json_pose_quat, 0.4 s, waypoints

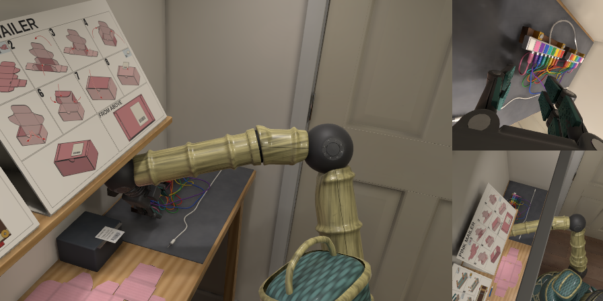R 674 -105 59, 26 -59 -77, 36 -68 64, 54. Base. Camera -118 454 763, 60 -64 -48, -70 -71 6
{"arm": {"position": [0.674, -0.105, 0.059], "rotation": [0.335, 0.915, 0.217, 0.060], "gripper": 0.054}, "base": [0.000, 0.000, 0.000]}

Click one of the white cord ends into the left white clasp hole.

{"arm": {"position": [0.643, -0.117, 0.065], "rotation": [0.244, 0.885, 0.386, 0.088]}}
